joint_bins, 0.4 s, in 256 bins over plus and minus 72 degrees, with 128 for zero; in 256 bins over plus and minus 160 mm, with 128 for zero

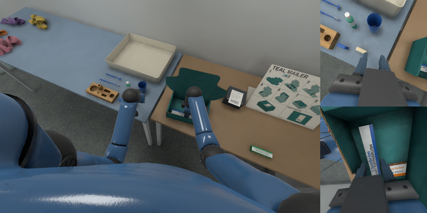R joints -19 20 72 0 -92 -66, 533 -65 847, 0 -1 -100, 100 -9 0, 43. L joints 1 -3 111 -4 -78 2, 524 242 934, 50 9 -86, 8 -100 -5, 36. Torso joints 763. Base. Camera 95 14 1671, 48 11 -87, 22 -98 0

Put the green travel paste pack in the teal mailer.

142 122 153 130 104 116 158 128 128 128 128 128 128 98 128 128 128 128
